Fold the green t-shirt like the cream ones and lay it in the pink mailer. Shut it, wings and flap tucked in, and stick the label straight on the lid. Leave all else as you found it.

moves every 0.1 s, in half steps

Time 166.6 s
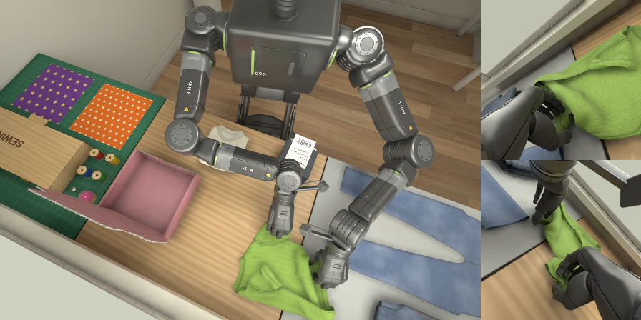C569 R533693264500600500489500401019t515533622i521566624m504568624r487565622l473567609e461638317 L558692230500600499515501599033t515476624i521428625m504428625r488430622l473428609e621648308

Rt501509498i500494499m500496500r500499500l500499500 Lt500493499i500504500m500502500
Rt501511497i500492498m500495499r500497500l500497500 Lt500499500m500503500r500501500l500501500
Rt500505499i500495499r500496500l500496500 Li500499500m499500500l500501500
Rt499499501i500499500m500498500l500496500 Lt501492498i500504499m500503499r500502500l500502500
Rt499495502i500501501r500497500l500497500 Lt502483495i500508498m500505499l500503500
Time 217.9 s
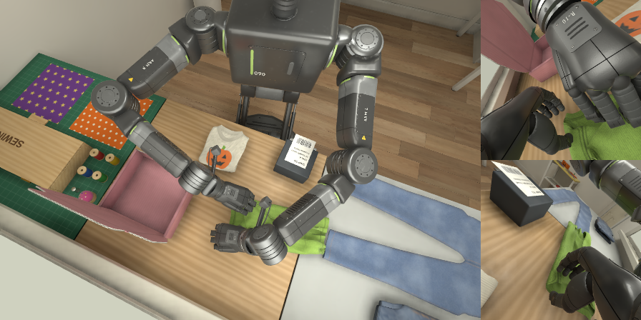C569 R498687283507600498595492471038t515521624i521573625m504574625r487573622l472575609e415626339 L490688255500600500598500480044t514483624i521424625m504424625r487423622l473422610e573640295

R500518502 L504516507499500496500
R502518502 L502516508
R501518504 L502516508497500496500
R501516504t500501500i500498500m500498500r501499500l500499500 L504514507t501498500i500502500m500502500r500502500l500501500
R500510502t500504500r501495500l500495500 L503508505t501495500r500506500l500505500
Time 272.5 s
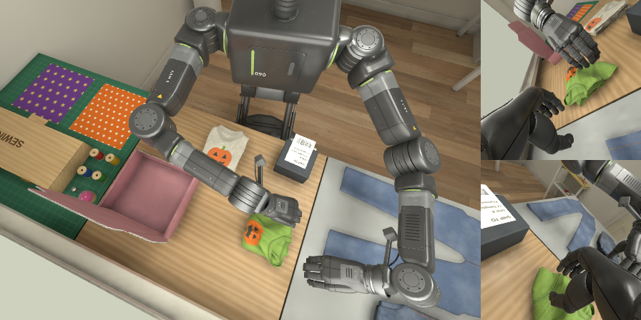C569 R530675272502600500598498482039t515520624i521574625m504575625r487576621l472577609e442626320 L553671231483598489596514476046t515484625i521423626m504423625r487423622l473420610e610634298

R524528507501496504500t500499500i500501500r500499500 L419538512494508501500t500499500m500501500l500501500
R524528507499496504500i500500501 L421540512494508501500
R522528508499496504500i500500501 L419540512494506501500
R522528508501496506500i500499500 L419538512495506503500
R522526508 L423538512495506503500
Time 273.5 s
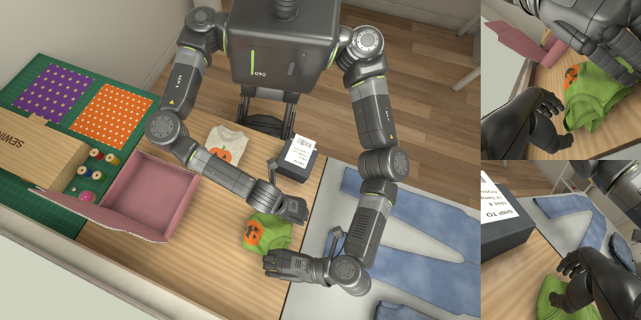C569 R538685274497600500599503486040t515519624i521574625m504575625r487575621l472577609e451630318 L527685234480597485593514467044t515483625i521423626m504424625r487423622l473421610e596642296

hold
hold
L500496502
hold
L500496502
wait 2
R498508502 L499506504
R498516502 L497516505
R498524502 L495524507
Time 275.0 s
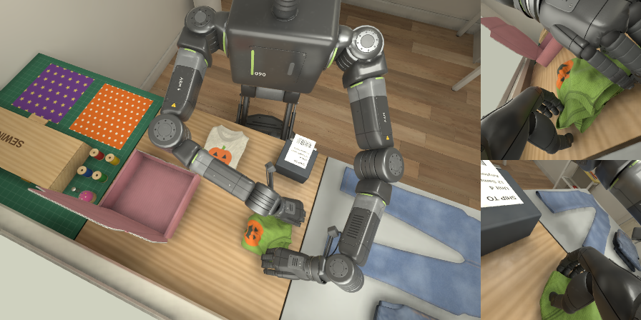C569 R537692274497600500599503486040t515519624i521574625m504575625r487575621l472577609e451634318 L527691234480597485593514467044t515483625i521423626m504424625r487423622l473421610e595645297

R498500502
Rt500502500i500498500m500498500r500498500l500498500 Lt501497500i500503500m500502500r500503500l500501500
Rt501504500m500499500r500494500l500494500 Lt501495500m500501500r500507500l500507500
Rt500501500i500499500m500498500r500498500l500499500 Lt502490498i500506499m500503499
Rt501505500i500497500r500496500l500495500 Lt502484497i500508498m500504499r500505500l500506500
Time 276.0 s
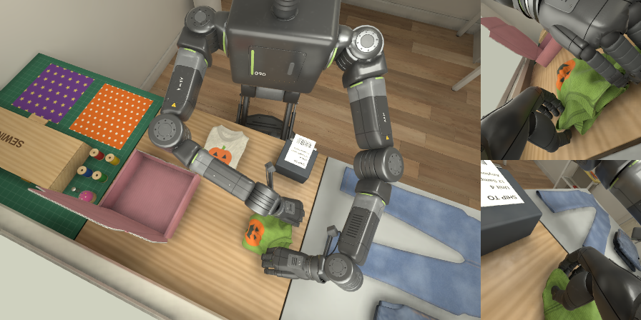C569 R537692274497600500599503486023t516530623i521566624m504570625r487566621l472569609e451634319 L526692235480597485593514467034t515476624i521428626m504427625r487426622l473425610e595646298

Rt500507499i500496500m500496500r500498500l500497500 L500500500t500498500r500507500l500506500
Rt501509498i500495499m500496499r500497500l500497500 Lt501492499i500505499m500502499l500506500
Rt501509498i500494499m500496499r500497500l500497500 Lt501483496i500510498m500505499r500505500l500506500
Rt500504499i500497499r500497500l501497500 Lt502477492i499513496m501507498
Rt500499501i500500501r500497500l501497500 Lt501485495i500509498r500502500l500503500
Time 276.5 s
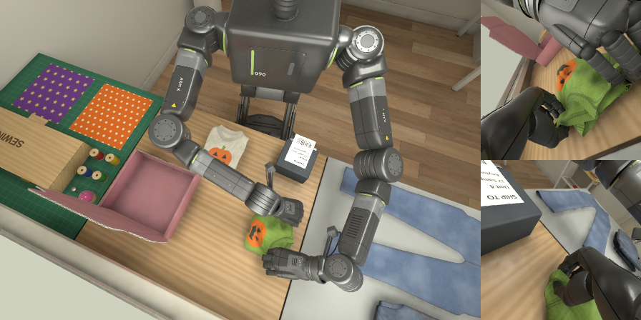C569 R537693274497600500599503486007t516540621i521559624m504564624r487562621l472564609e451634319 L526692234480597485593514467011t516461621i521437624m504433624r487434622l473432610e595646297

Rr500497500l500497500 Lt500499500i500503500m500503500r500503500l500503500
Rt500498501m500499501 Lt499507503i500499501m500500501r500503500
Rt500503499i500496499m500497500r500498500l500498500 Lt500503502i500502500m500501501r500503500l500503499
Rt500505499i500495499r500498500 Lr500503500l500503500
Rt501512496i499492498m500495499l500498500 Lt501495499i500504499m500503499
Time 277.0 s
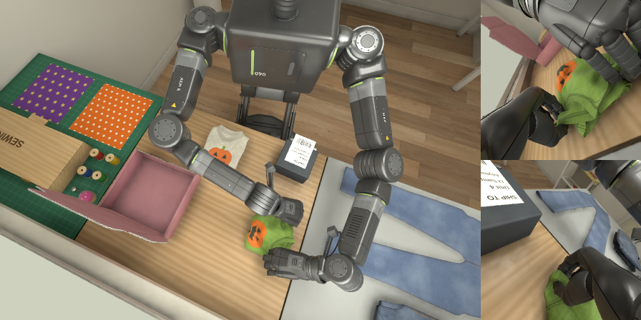C569 R537692274497600500599503486005t516539622i521558624m504562624r487558622l472560609e451634319 L526692234480597485593514467008t516461621i521439624m504436624r487438622l473437609e595646297

Rt501512496i499493498r500498500 Lt500495499r500502500l500502500
Rt502517492i499489496m500494498r500498500l500498500 Lt500494498i500505499m500503499
Rt502516493r500498500l500498500 Lm500502500r500501500l500502500
Rt503522490i500486495m500493498r500498500 Lt501495498i500505499r500501500
Rt503522489i500485494 L500500502r500501500
Rt503525487i499483493m500492497r500498500l500498500 Lt501495499i500505499m500502500r500502500
Rt503526486i498482492m501491496r500498500 Li500506499l500501500
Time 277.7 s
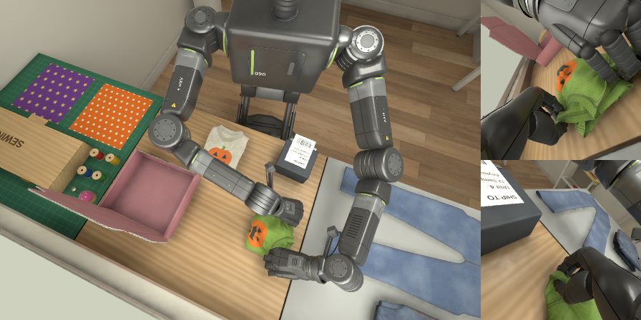C569 R537692274497600500599503486000t516543622i522557625m504558624r487555622l472557609e451634319 L527692234480597485593514467002t516458621i521441624m504439624r487441622l473440610e595646297

Lt501491497i499508498m500503500
Ri499481492 Lt501486495i499511497m500504499r500502500l500502500
Rt504526486l500499500 Lt502483492i499513495m500505498
Lt503479490i500515494m500506498r500502500l500502500
R498492502t505527486r500499500e502490498 L498492502t503476487i499518493m500507497r500502500l500502500
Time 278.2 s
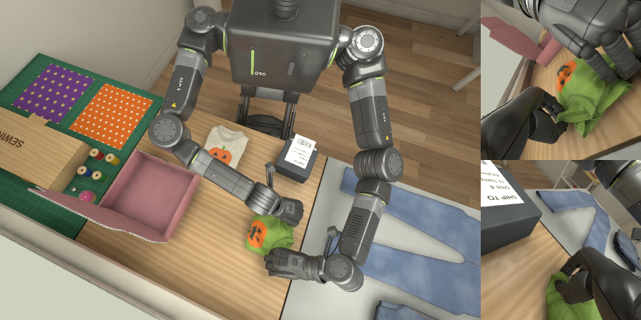C569 R537692274497600500599503486000t514543622i516557625m505557624r487553622l472555610e451634319 L527692235480597485593514467000t516457621i521441625m504442624r487444622l473442610e595646297

R498480502m500491497 L496480503500500498500t503475486m500507497
R496470503500500500500 L495466503t503474486i499519492m500507497
R495466503i504480492 L493460504t503481491i501516494m500505498r500501500l499501500e502478491
R493464506500500498500r500499500l501499500 L489458504t502488495i501512496m501503499
R489462508499502496500m501491496 L487458507498500498500t500492497i500510497m501502500r500501500l500502500
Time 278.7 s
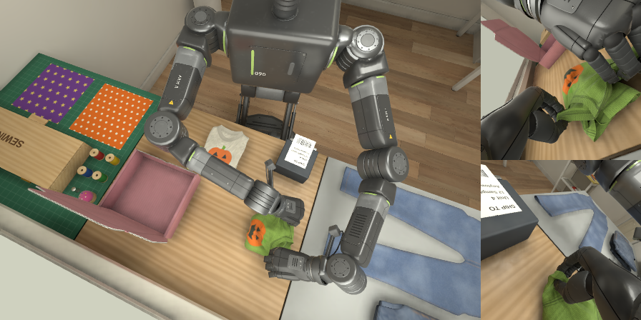C569 R536687274497600500599503486000t516543622i522557625m504557625r487552622l472555609e450630318 L526686235481597485593514467000t517456621i521441625m504444623r487446622l472444610e596642296

R486462509499502494500t503527486i495481492m501491496r500499500l500498500 L482458510497500496500
R483462508498502492500r500499500 L482458510495500495500t500491497i499510497r500501500
R487470507m500491496 L484466509
R493482504i499479491m500490496r500499500 L491480506
R499494504 Lt500490496i499511496
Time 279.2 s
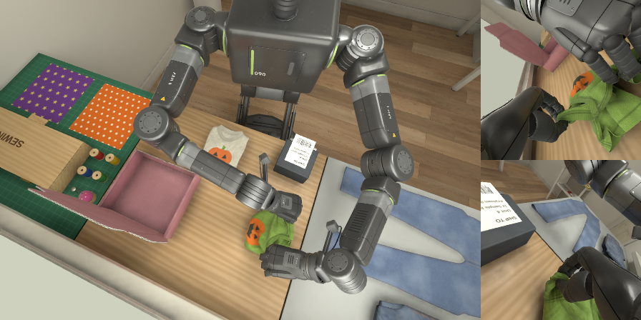C569 R534679275501600499599498484000t514545621i519557626m504556625r487551622l472553610e444628320 L522678236483597482594510467000t517457622i521441626m504444624r487447622l473445610e596639296

Rr500499500l500499500 Lm500503499
Rt506527485i500478490
hold
Lr500501500
R500498502i496479491m501490495r500499500
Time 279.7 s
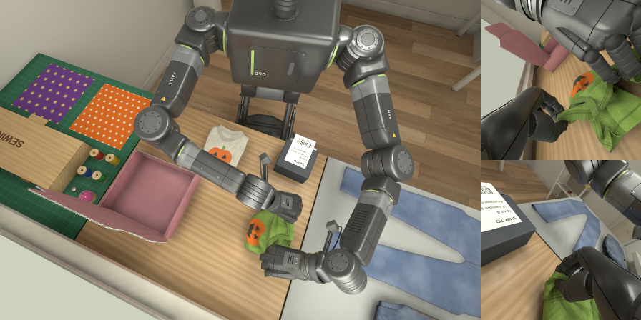C569 R534679275501600499599499484000t515545622i525556626m504556625r487550622l472552610e444628320 L522677236483597482594511467000t516457622i521441626m504444624r487447622l473445610e596639295

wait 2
Ri499478490
Rt506528485
hold
R499496504500500498500 L496496503
R489486508499502496500m501489495l501499500 L487482507498500498500
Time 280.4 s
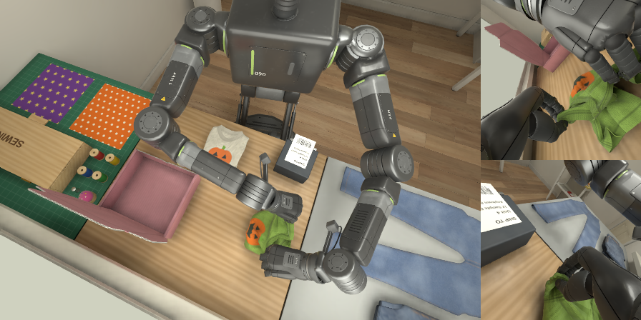C569 R534679275502600499599498484000t514545622i520557626m503556625r487549622l472552610e444628320 L522677236483597482594511467000t516457622i521441626m504444624r487448622l473445610e596639295

R480474510499502494500 L474468513495500497500
R472464512498502492500 L465458517495500495500
R471462516498502492500i499477490e462488516 L463458518495500495500
R465466517498504492500e457488519 L459462519
R461470518498504492500e454490524 L455466521495498497500
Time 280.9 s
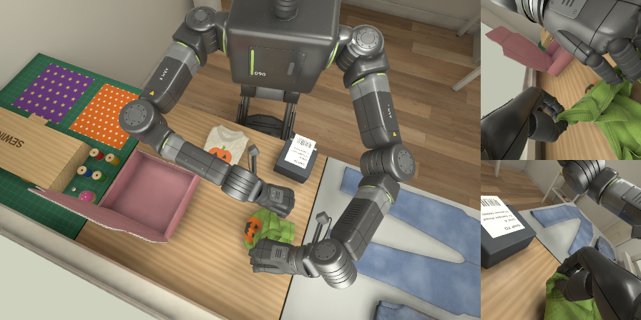C569 R527672278508600498598492482000t514545622i522557626m503556625r487549622l473551610e436626323 L513669239486597479594506467000t516457622i521441626m504444624r487448622l473445610e594635294

R459474519500506492500 L451470522497496496500
R459474521500506492500r500499500 L449468523495496495500
R457480521498506492500 L449474523
R455484521498504492500 L448480525497498496500e470482494
R453488522499504494500 L448484525499498496500
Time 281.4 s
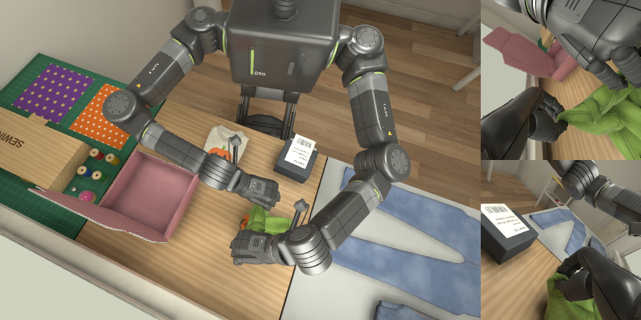C569 R517667283515599496596485478000t514545622i522556626m503556625r487548622l473551610e424626331 L501663244490597476595502469000t516457622i521441626m504444624r487448622l473445610e588631293

R453490522499504494500 L446488525499498494500
R454496524499504494500 L446496525499498494500
R454506524499504494500 L446506525497496495500
R454510524499502494500 L448512525
R453512522499502496500e464506542 L448516525497498496500
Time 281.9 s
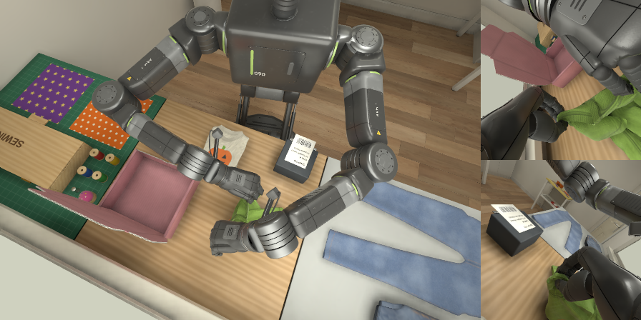C569 R505668288520598495595480475000t514545622i522556626m503556625r487548622l473551610e413628341 L488664250495597474596498471000t516457622i521441626m504444624r487448622l473445610e578629292

R455518521499502496500 L451522522499498496500
R459526519499502496500 L454528524499498496500
R459532521499502494500 L457532521500498498500
R463528518 L461530520498498498500
R476518513500502498500 L476518513
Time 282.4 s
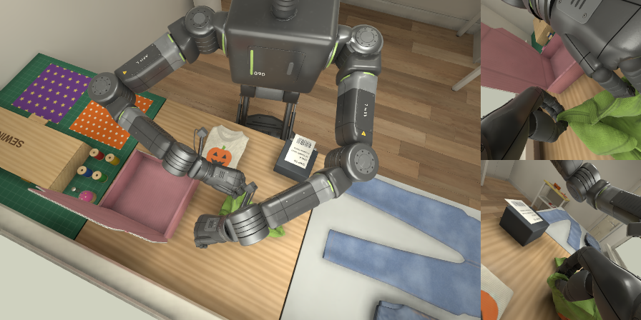C569 R495674292523597493593476473000t514545622i522556626m503556625r487548622l473551610e406632352 L477671255498596473596494473000t516457622i521441626m504444624r487448622l473445610e569631294

L489506508
hold
hold
hold
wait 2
R504498501 L504496501
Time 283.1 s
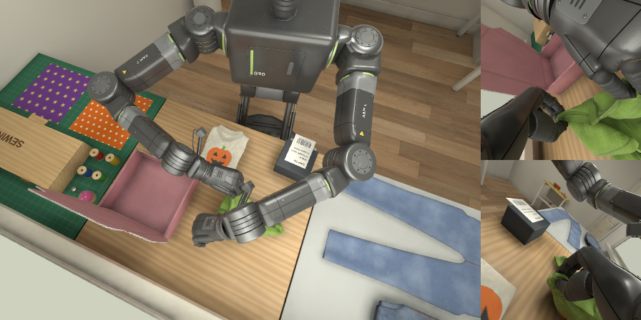C569 R495675292523597493593476473000t514545622i522556626m503556625r487548622l473551610e405632353 L476672255498596473596494473000t516457622i521441626m504444624r487448622l473445610e568632294

hold
hold
hold
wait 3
R513468502 L516464499501498504500e515482493
R523440501 L530428496503498505500e531468490
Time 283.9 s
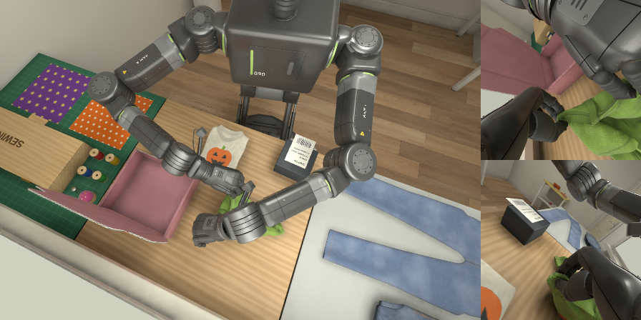C569 R495674292523597494593476473000t514545622i522556626m503556625r487548622l473551610e405632353 L477670255498596473596495473000t516457622i521441626m504444624r487448622l473445610e569631294

R531418502 L542402494502500508500t501488495i500512496e538458488
R533424501 L542408496504500507500t500490496i500511496
R536428499 L545418493501500506500l500501500
R540438496 L549430490501500504500
R543442491e523470465 L553438487501500504500
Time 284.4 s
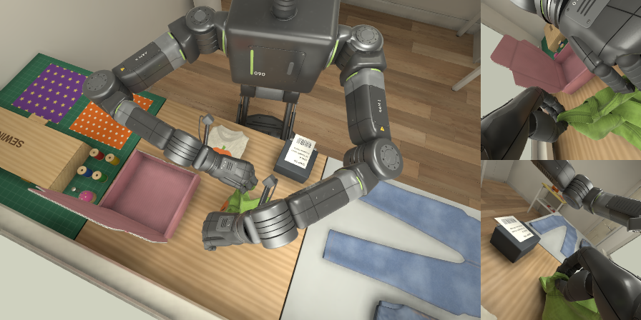C569 R503656292523597493593476473000t514545622i522556626m503556625r487548622l473551610e408624346 L487650253493596475596500474000t517457622i522442626m504444624r487448622l473446610e579623292

R543444491500498500500e525468464 L553438487
R543444491e526468466 L553440489503500504500
R543444491 L553440489501500504500
R543442491 L553440489501500504500
R544444493 L553442489501500504500
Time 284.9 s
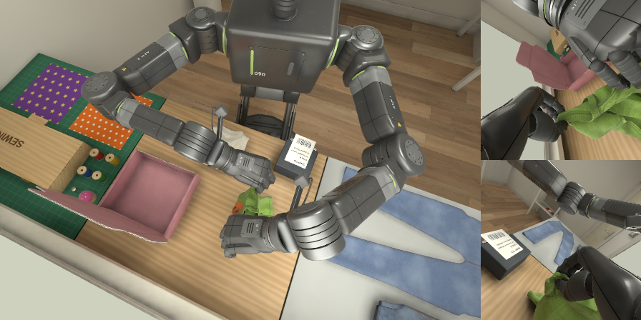C569 R513644290523597494594476474000t514545622i522556626m503556625r487548622l473551610e415616337 L498637250490596475596504474000t517457622i522442626m504444624r487448622l473446610e587618291

R551448492 L559446488
R561450490 L567450486501500504500
R567452488e551466461 L573452485
R567452488e556466462 L573452485501498504500
R565454489e556466466 L571452488501498504500
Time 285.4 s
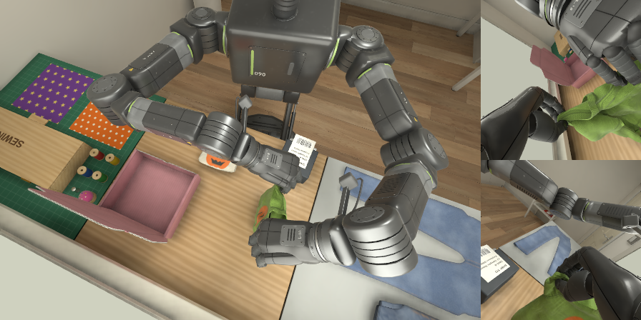C569 R528631286523597494594476474000t514545622i522556626m503556625r487548622l473551610e427608328 L515623246486596476596507474000t517457622i522442626m504444624r487448622l473446610e596613292

R565452489498500498500e561466467 L571454488503498504500
R567452488e560466472 L571452486
R567454488e564468473 L571454486501500504500
R567464488e566474474 L571464488501498504500
R569472488500498500500e569480476 L573474487
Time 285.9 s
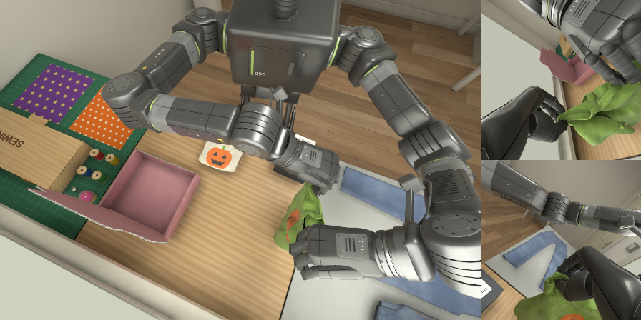C569 R544621283523597493594476474000t514545622i522556626m503556625r487548622l473551610e442600321 L533613242483596477596511475000t517457622i522442626m504444624r487448622l473446610e604609294

R569480488e571484477 L573480487500498502500
R569482488e568488482 L571480486500498502500
R569480488500498498500e574486483 L571480488501498504500
R567482488 L567480488
R555488491 L557488490
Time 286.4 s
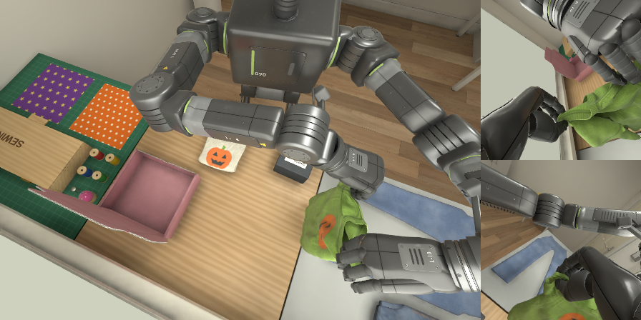C569 R561616279523597494594476476000t514545622i522556626m503556625r487548622l473551610e459597317 L551609238481596478596514477000t517457622i522442626m504444624r487448622l473446610e611608297

R542492494e544486497 L543492491
R522496496 L522498498
hold
R498500502 L498498502
hold
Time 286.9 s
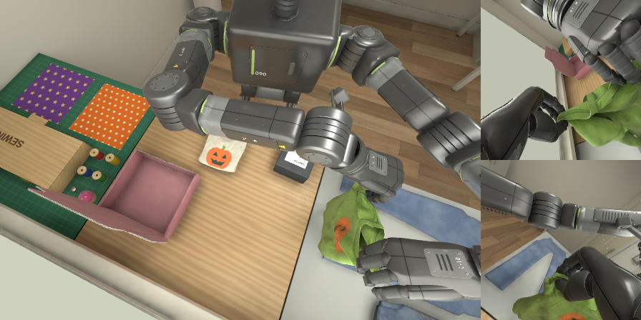C569 R567616278524597494594476476000t514545622i522556626m503556625r487548622l473551610e465595317 L557609237481596478596514477000t517457622i522442626m504444624r487448622l473446610e612607297

hold
hold
hold
hold
R495496505 L495498505
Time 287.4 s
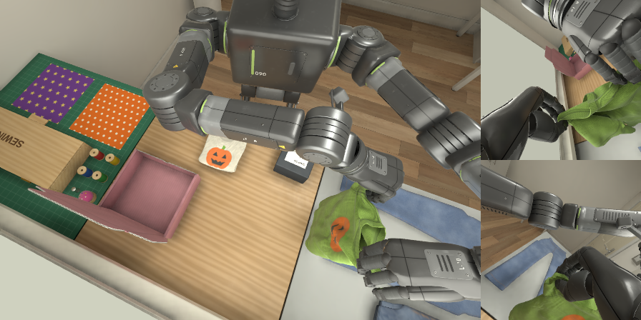C569 R567616278524597494594476476000t514545622i522556626m503556625r487548622l473551610e465595317 L557609237481596478596514477000t517457622i522442626m504444624r487448622l473446610e612607297

hold
hold
L498496502
hold
hold
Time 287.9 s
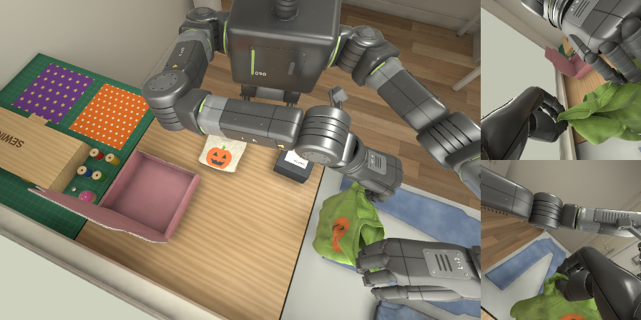C569 R567616278524597494594475476000t514545622i522556626m503556625r487548622l473551610e464595317 L556609237481596478596514477000t517457622i522442626m504444624r487448622l473446610e612607297

hold
hold
hold
hold
hold
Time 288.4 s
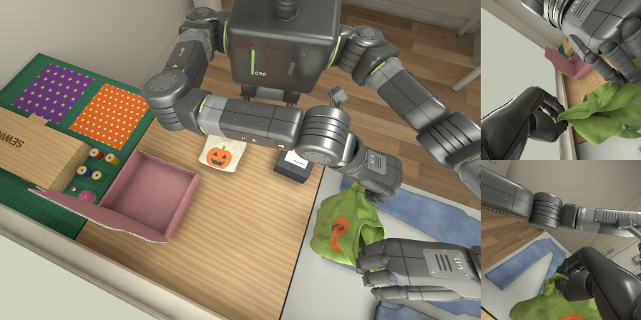C569 R567616278524597494594475476000t514545622i522556626m503556625r487548622l473551610e464595317 L556609237481596478596514477000t517457622i522442626m504444624r487448622l473446610e612607297

hold
hold
hold
hold
hold
